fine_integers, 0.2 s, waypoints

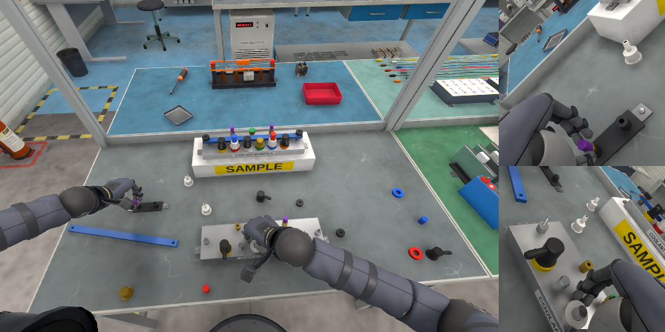R 363 24 44, 0 0 -100, 74 67 0, 32, tips 15 21 125, 24 68 126, 6 68 125, -10 43 56, -22 42 51. L 450 428 40, 4 0 -100, -100 -4 -4, 13, tips 15 -32 124, 24 -61 125, 7 -59 126, -10 -40 66, -22 -39 59. Base. Camera 125 10 694, 62 8 -78, 14 -99 0
36310,2431,4354,-12665,-28743,36,3196,1505,2078,12473,2396,6756,12554,615,6792,12548,-1037,4304,5564,-2194,4154,5090,44961,42833,3954,-22427,21598,-539,1335,1534,-3182,12400,2364,-6109,12520,659,-5925,12550,-1008,-4002,6628,-2165,-3886,5931,0,0,0

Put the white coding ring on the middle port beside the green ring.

36312,2431,4328,-12665,-28743,40,4350,1505,1478,12474,2396,7756,12554,615,7592,12548,-1037,4104,5964,-2194,4054,5490,44969,42839,3954,-22428,21598,-540,682,1534,-3482,12400,2364,-5709,12520,660,-5325,12550,-1011,-3984,6554,-2138,-3878,5933,1,0,1
